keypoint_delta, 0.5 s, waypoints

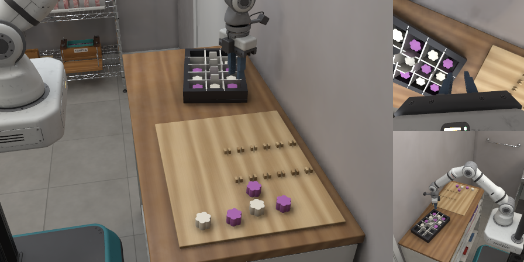R 110 621 1182, 0 100 0, 59 0 -81, 27. Base. Camera 723, -1 57 82, 100 1 0

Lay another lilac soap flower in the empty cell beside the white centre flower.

R507500306505499502493499495 B500500500
